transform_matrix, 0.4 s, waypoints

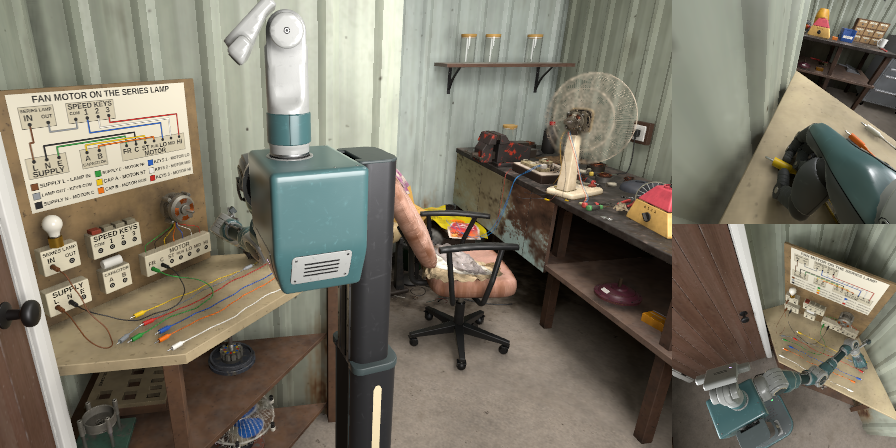R -22 -783 795, -10 -44 -89, -97 22 0, 0, tips 17 35 104, 19 57 107, 7 44 71, -10 40 63, -21 39 56. Base. Camera 248 788 1520, -31 -88 -35, -94 34 0
matrix: -0.202 -0.974 -0.099 -0.022 -0.869 0.225 -0.441 -0.783 0.451 -0.003 -0.892 0.795; gripper: 0.000; thumb: 0.017 0.035 0.104; index: 0.019 0.057 0.107; middle: 0.007 0.044 0.071; ring: -0.010 0.040 0.063; little: -0.021 0.039 0.056
base: 0.000 0.000 0.000

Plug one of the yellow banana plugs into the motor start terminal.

matrix: -0.202 -0.974 -0.099 -0.021 -0.869 0.224 -0.441 -0.783 0.452 -0.003 -0.892 0.797; thumb: 0.018 0.037 0.105; index: 0.019 0.051 0.105; middle: 0.007 0.044 0.066; ring: -0.010 0.040 0.059; little: -0.021 0.040 0.052
